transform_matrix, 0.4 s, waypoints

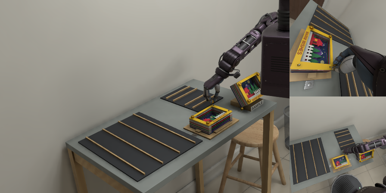R 387 -156 82, 1 0 -100, 74 67 0, 5, tips 13 30 105, 18 47 105, 3 48 106, -11 41 102, -23 43 92. Base. Camera -205 1254 834, 51 -75 -42, -85 -51 -11
matrix: -0.668 0.744 0.008 0.387 0.744 0.668 -0.002 -0.156 -0.007 0.004 -1.000 0.082; gripper: 0.005; thumb: 0.013 0.030 0.105; index: 0.018 0.047 0.105; middle: 0.003 0.048 0.106; ring: -0.011 0.041 0.102; little: -0.023 0.043 0.092
base: 0.000 0.000 0.000

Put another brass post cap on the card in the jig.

matrix: -0.680 0.733 0.002 0.380 0.733 0.680 0.001 -0.156 -0.001 0.002 -1.000 0.080; gripper: 0.000; thumb: 0.011 0.043 0.101; index: 0.017 0.041 0.103; middle: 0.003 0.040 0.103; little: -0.023 0.043 0.091
base: 0.000 -0.001 0.000
